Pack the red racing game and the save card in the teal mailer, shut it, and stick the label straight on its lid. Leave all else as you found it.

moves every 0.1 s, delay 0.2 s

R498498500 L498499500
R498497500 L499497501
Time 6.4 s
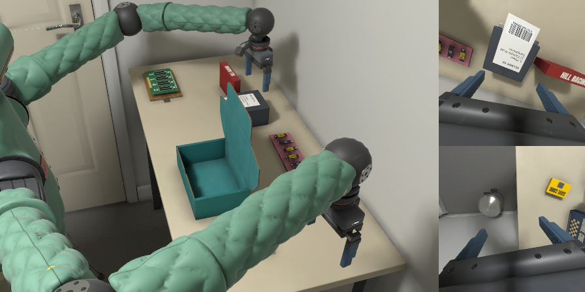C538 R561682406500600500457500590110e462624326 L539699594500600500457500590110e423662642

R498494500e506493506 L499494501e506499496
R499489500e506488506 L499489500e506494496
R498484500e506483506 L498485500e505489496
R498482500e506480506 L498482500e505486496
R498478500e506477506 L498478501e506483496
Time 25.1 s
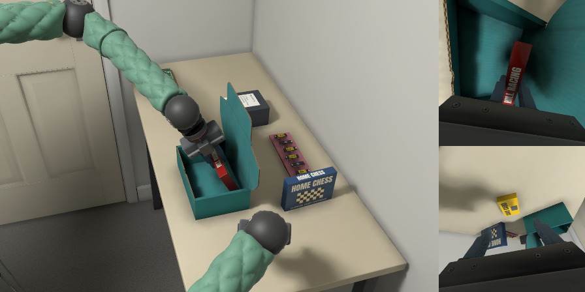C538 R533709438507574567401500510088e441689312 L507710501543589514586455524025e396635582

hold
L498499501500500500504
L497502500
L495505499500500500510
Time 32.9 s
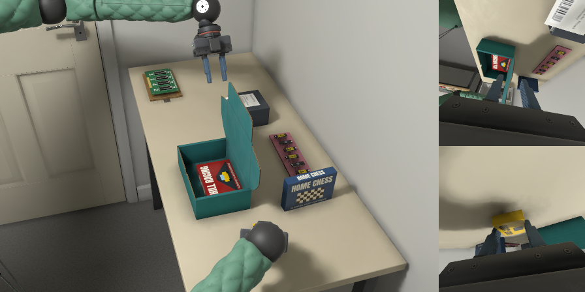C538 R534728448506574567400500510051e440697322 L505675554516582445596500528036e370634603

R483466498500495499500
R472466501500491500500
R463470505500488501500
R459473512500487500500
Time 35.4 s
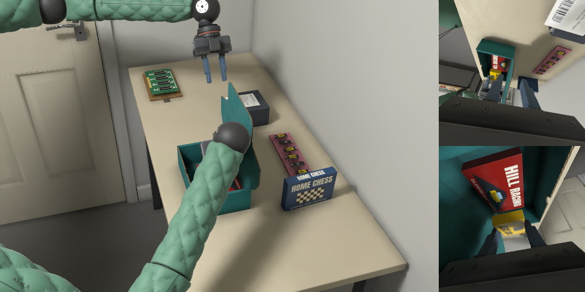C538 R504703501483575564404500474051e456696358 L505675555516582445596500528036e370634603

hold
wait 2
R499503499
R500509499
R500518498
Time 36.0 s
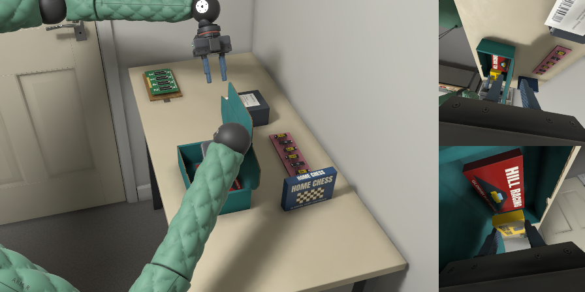C538 R504703501483575564404500474051e456696358 L505675555516582445596500528036e370634603

R500524498500499500500
R500527498
R500524498
R500520499
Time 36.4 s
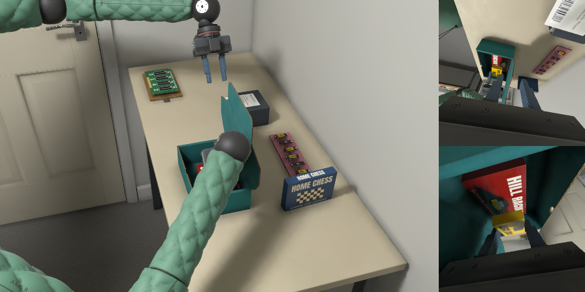C538 R504710501482575564404500473051e454699358 L505675555516582445596500528036e370634603

R500513499
R499508499
R499504499500500500516
hold
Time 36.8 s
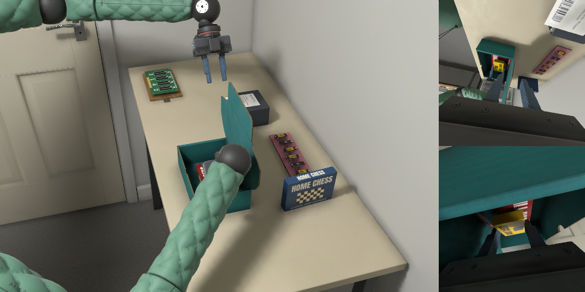C538 R505720500482575564404500473051e451701357 L505675555516582445596500528036e370634603

hold
hold
hold
hold
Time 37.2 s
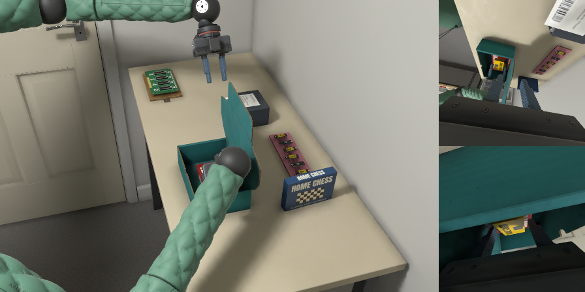C538 R505721500482575564404500473067e451701357 L505675555516582445596500528036e370634603

R499494499
R499488499
R500477499
R499467498500500500493
R497461494499500499500
R495462486497500499473
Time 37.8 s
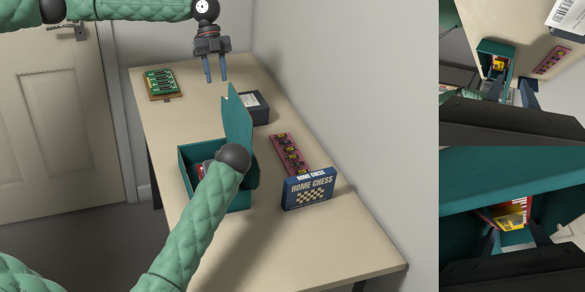C538 R505717500482575564404500473067e452700357 L505675555516582445596500528036e370634603

R492464473494500499500
R492465463492500498493
R500464461491500497500
R511460465491500497500
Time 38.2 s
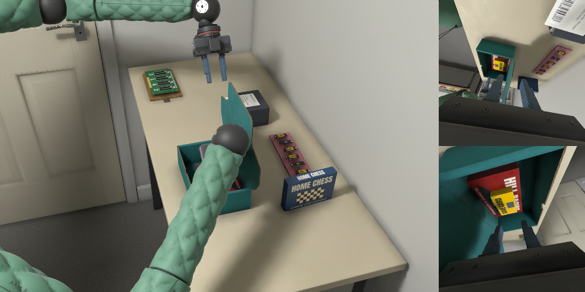C538 R503701495483578560404500473040e457694353 L505675555516582445596500528036e370634603

R521458469490500497500
R527459471489500497500
R533464473487500497500
R537470474485500496500
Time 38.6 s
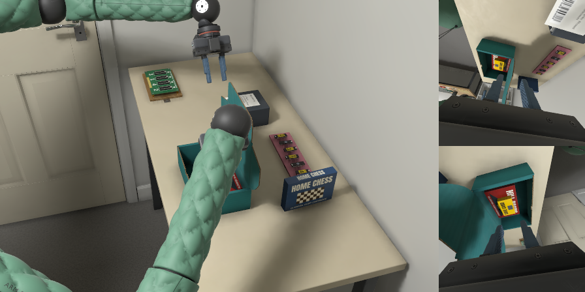C538 R506685480487586549404501474037e463683345 L505675555516582445596500528036e370634603

R539475477485500496500
R538481480486500496500
R528487486490500496500e515474512
R518491491493500497500e513473505
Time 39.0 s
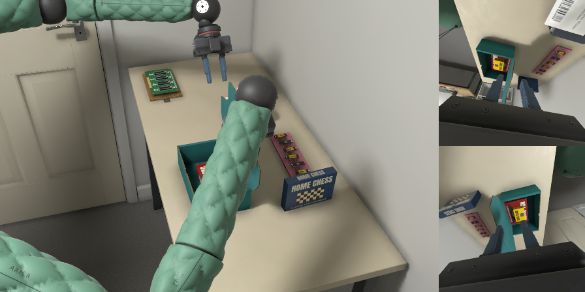C538 R522673469492595531404500474037e473667347 L505675555516582445596500528036e370634603

R507495495e508483503
hold
hold
hold
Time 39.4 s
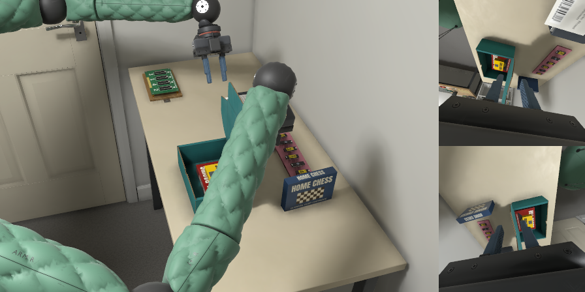C538 R531669464495598520404500473037e478657347 L505675555516582445596500528036e370634603

hold
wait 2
R498498501
hold
hold
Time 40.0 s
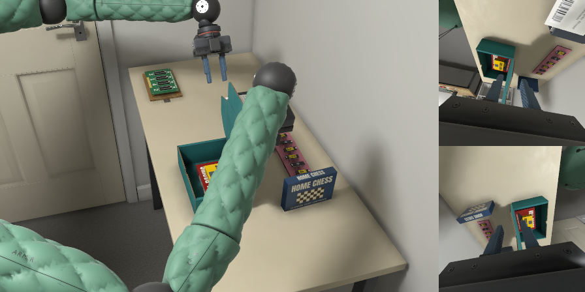C538 R531669464495598520404500473037e478657347 L505675555516582445596500528036e370634603

hold
R499504500500500500497 L501503497500500500497
R499511501 L502508493500500500492
R499519503 L504515488
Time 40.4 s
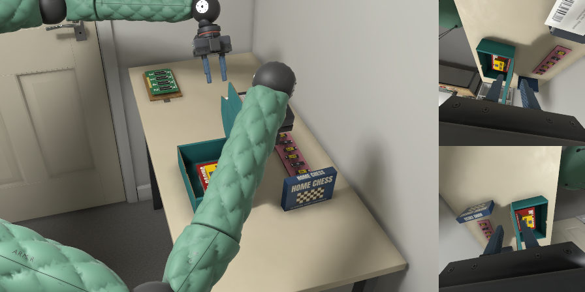C538 R531669465495598520404501473037e478657347 L505675554516582445596500528036e370634603

R498523504500500500488 L506519486500500499494
R497523504 L505520486
R497521504500500500495 L503518487501500500495e515511488
R498517504 L502515488e514507489
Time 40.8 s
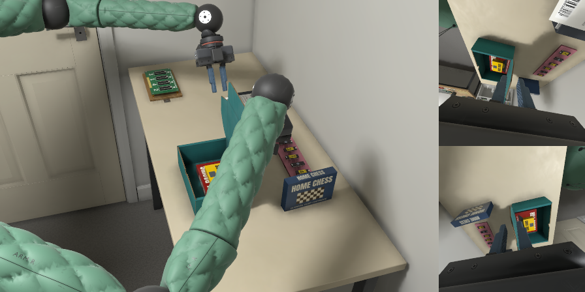C538 R531677466495598520404500473022e476660348 L507681550516582445596500528022e372637601

R498515503 L502513489e513509489
R498511502 L501510492e511509490
R498506501 L500505496e510506492
R499502501 L499502498
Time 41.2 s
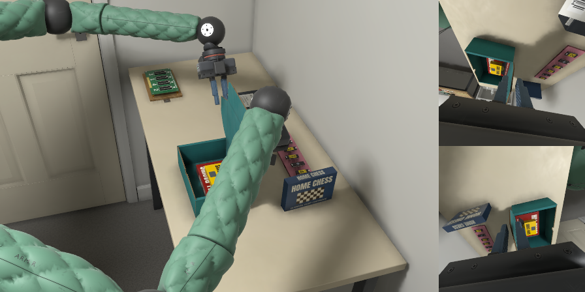C538 R530686468494598520404500473017e475663348 L509690545516582445596500527017e374640598

R499500500 L499500499500500500497
hold
R499498500500500500484 L499498500500500499484
R499498500
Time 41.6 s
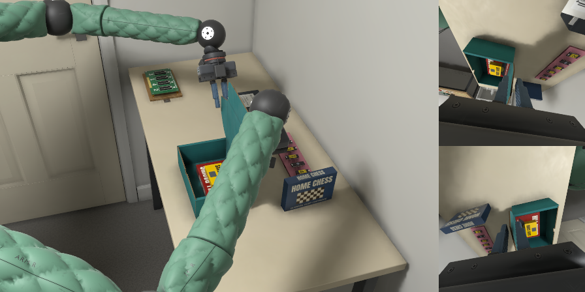C538 R530688468495598520404500473017e475665348 L509691544516582445596500527014e375641598

hold
hold
hold
hold
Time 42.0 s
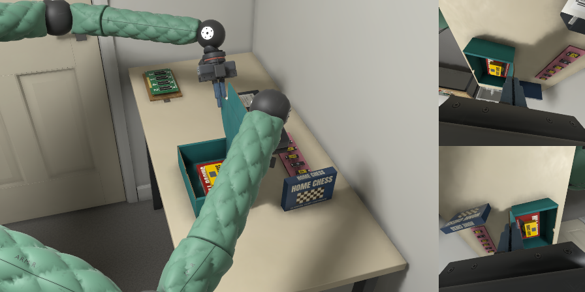C538 R530687468495598520404500473002e475664348 L509691544516582445596499527002e374641598

R497498499500503500500 L498498499500497500506
R496498499500507500506 L496498499499493500500
R494498499500512500500 L493499498500488500500
R491498499500517500500 L490499497500483500500
R490498499500521500500 L489499495500480500500e486500508
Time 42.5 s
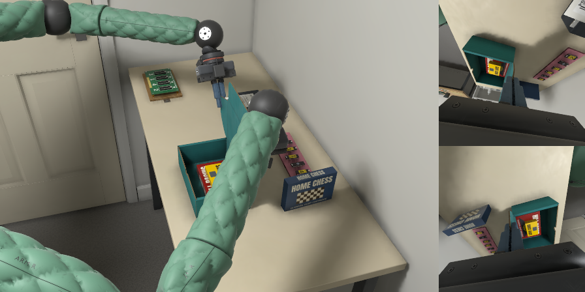C538 R529687468496598520402500480002e474665348 L508691544520582446594500534002e373641599

R490498500500522500500 L490499494500478500500e486497508
R490499501500522500500 L491499493500478500500
R490499501500523501500 L491499492500478500500
R490499502500523501500 L492499491500478500500
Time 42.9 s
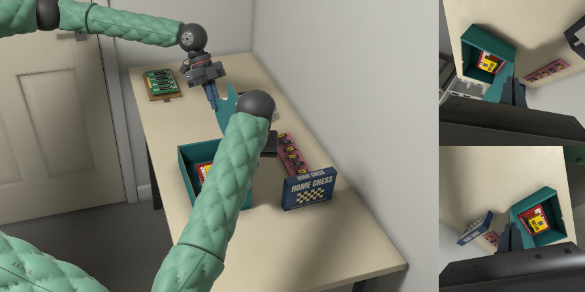C538 R526687468503598521400501510003e472668346 L504691542535582455580499560002e364640604

R490498503500522500500 L492499491500478500500
R490499504500522500500 L493499490500478499500
R490499504500523500500 L493499490500478499500
R490499505501522499500 L494499489500478499500
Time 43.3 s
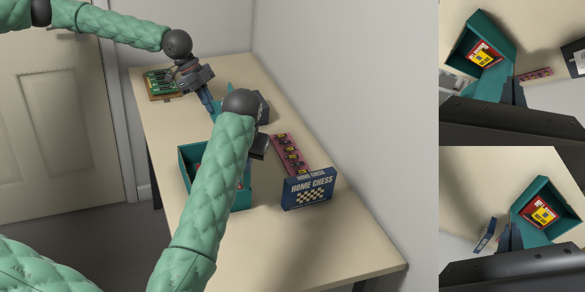C538 R522687468509598519409501542003e471671346 L501691539548582468556499583002e359638607

R491499505501522499500 L494500489500478498500e507507495
R491500505501522498500 L495500488500478497500e508509494
R490500505502522497500 L495501488500478497500
R489501506503521496500 L495501488500478495500
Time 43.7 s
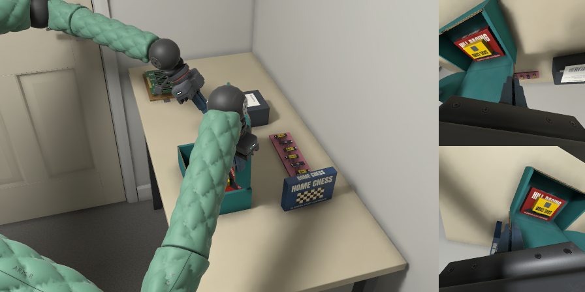C538 R519688470517597516428502569003e469675349 L499691534558580486526498596002e358639607

R489501506503521495500 L495502488500479494500
R489502506504520494500 L495503488500480493500
R488503506505520492500 L494505488500480491500
R488505504507517490500e491514503 L493506488500482488500e507527487
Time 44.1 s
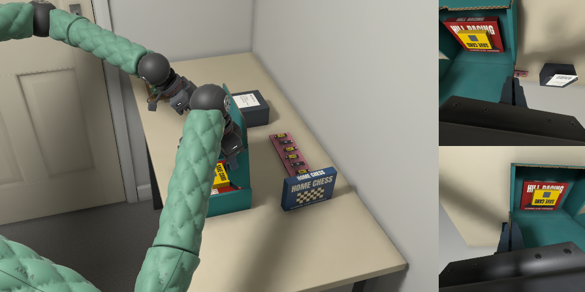C538 R514689473528595512453502588003e467680352 L497692530565576505494498600003e360645605

R486507503508515487500e489515497 L492509489501484486500
R486509501508511484500 L491511491502489483500
R485512499508507482500 L490514493504493481500
R486514498508503480500 L489516495505496479500
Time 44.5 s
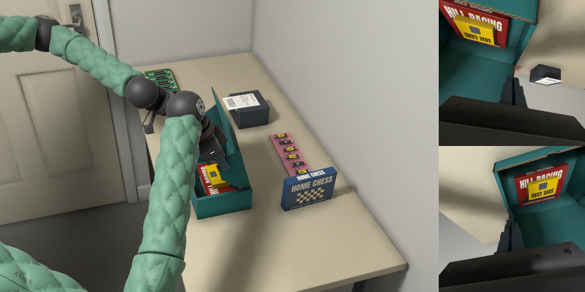C538 R510691475546588512476499597003e463686352 L494695525574563523470501595002e362656600

R487515497507501480500 L490517496506499480500e482532491
R488516496506500480500 L492518498507500480500e482529492
R489515497505499481500 L493517498506501482500e484527491
R493512498504499486500 L495513500505501487500e489521492
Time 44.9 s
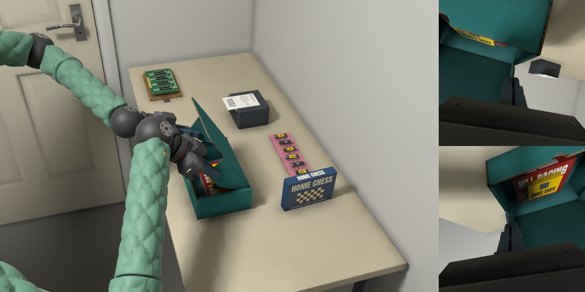C538 R504698474569570517480496598003e456692345 L490702523588536530467505594002e354670597

R496508499502499491500 L496509500504500491500e494514493
R498503499501500496500 L498505500
R498500499501500499500 L499502500501500499500
hold
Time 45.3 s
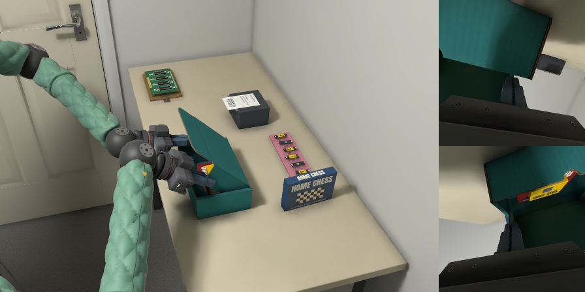C538 R502703473581555521478495597003e450696338 L489706523594517530468505595002e348679594

hold
R499498500500500500520
hold
hold
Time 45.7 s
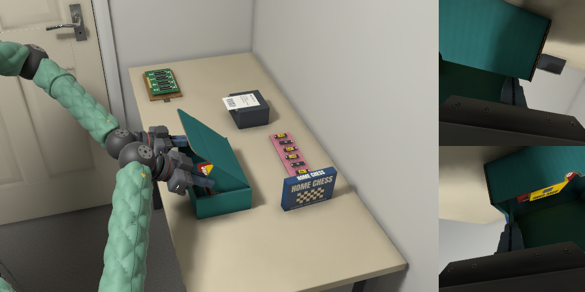C538 R502703473581554521478495597003e449696338 L489707523594517530469505595002e348679594

hold
hold
R495496498
R489492497
R481486496499499501500
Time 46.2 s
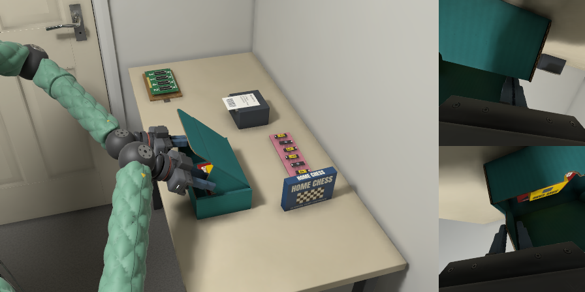C538 R502703473581554521478495597023e449696338 L489707523594517530469505595002e348679594

R475479495497497501500e506495500
R471472497494492501500e512487500
R469466500490487502500e517482503
R468462503486484503500e522477508
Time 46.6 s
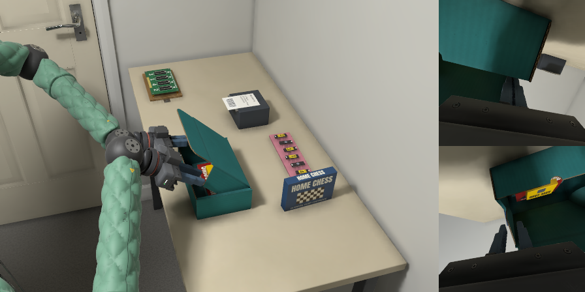C538 R493696471580556522475498597023e450696337 L489707523594517530469505595002e348679594

R470461505485482504500e524475512
R476463508484481504500e525473515
R483469510484481504503e525473516
R491474512484481504500
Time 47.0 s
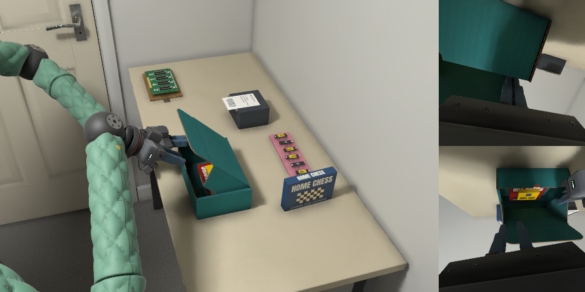C538 R481681473571564529452514587023e458687339 L489707523594517530469505595002e348679594

R499478514485481504505
R506482516485481504500
R510485517485481504505
R512487518484480504500
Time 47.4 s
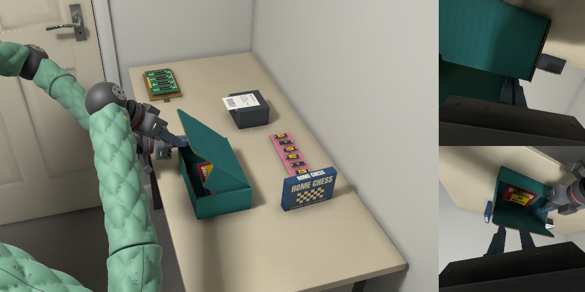C538 R478671478559575531429528565028e468675345 L489707523594517530469505595002e348679594

R512489518484481503507
R513491517485481503500
R513493516485481504511
R513495516485481504500
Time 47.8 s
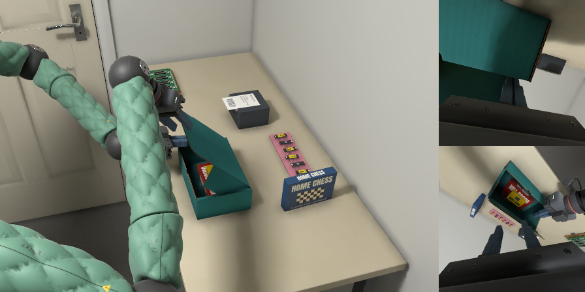C538 R484667486546585527413536535040e476664354 L489707523594517530469505595002e348679594

R514496515485482503511
R514498515485482503500
R513499514486483503506
R511499512488485503500
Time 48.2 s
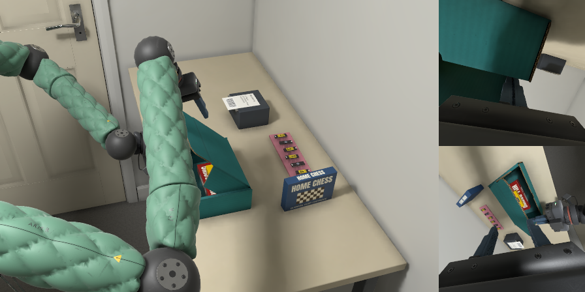C538 R490665493534592518406535502061e481655363 L489707523594517530469505595002e348679594

R509498508491488502503
R506498505494492501500e505485512
R503499503496495501500e505484506
hold
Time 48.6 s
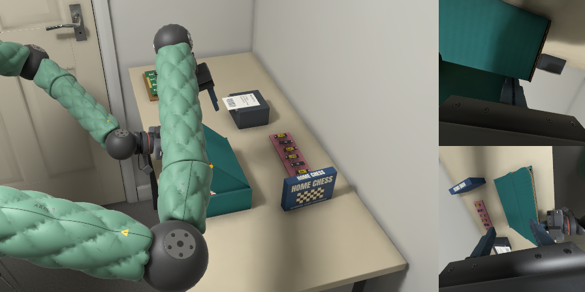C538 R495665498527596509407529477070e484648371 L489707523594517530469505595002e348679594

hold
hold
hold
hold
hold
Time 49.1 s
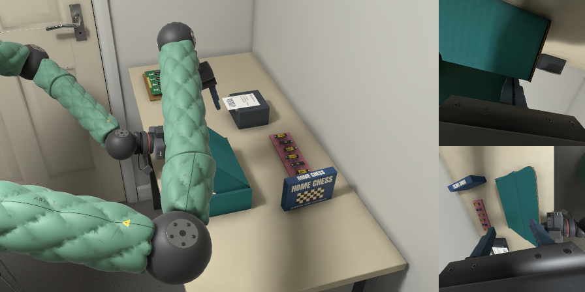C538 R496666498526596508408527474070e486644372 L489707523594517530469505595002e348679594

R500498498
hold
R499498499
hold
R499499500
R500502499
R500506499
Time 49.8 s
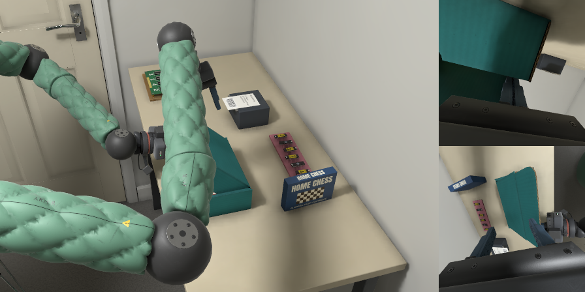C538 R496665498526596508408527474070e486644372 L489707523594517530469505595002e348679594

R501512499
R502517500
R501521500
R499521499500500501500
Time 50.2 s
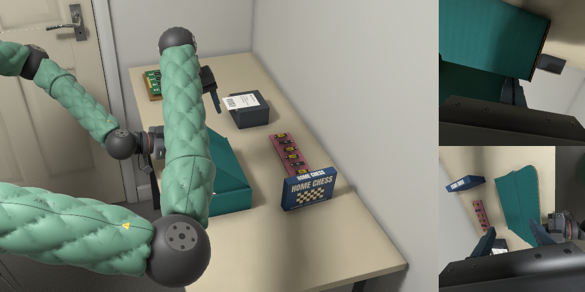C538 R497669498526596508408527474070e485645372 L489707523594517530469505595002e348679594

R496519498499500502500
R494517497499500504500
R492518497498500505500
R493520497498500505496
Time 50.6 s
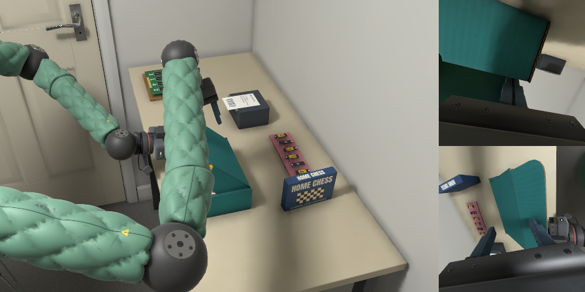C538 R496678498524597507407525473070e484649371 L488707523594517530469505595002e348679594

R493521497499500504500
R492520497499500503494
R495518498
R499516499500500499495
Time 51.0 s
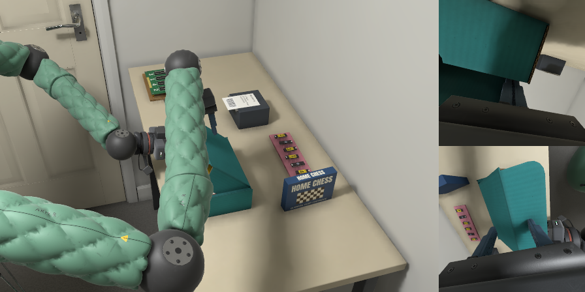C538 R494685497517598505405517473064e482654371 L489707523594517530469504595003e348679594

R503514500501500497500
R505512501501500495494
R506510501501500494500
R505508501502500494494
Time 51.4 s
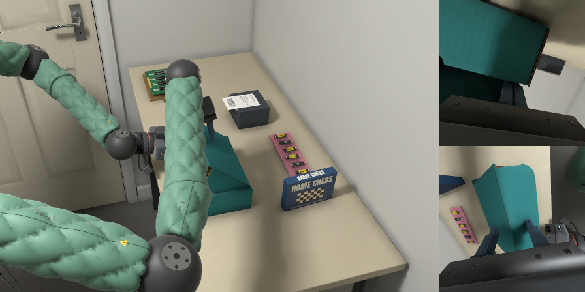C538 R494691498518598505405519473052e481656370 L489707524594517531468504595002e348679594

R504506500502500495500
R504504500501500495497
R504503500501500496500
R502503500501500497500
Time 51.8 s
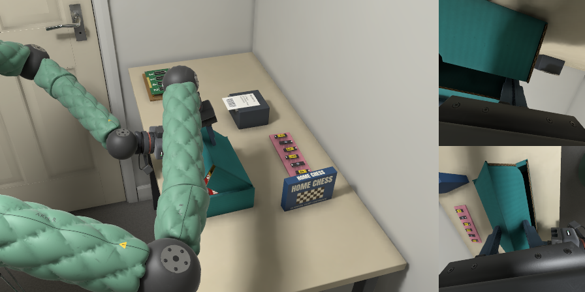C538 R496694498525597507407526474044e481657369 L489707524593518531468504595002e348679594

hold
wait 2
L499497498500501499522
hold
hold
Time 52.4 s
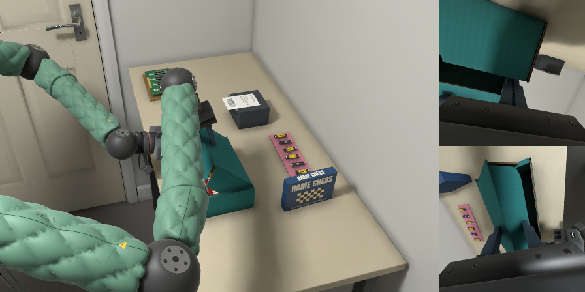C538 R497694499528596508408529474044e481658369 L489707524593518531468504595002e348679594

hold
L499498498
R500501499
L497498498
L493497497
